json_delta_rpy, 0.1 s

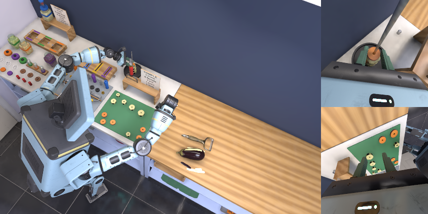R 610 -204 181, -26 26 -93, -94 -30 17, 44. L 772 288 108, 63 -46 -63, -59 -81 1, 36. Base. Camera 100 -737 1612, 35 34 -87, 77 -64 5

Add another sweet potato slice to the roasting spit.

{"left": {"position": {"x": -0.5, "y": 0.1, "z": -4.6}, "grip": 0.28}}
